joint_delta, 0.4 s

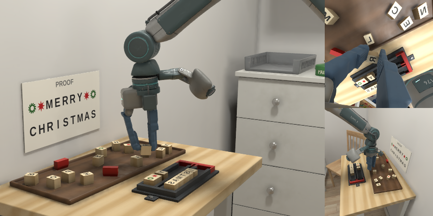R joints -12 38 92 -3 54 -116, 599 112 65, -6 -5 -100, -77 -63 8, 24. Torso joints 120. Camera 58 1133 394, 44 -88 -20, -89 -45 1

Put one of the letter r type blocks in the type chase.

R455447613549466880491
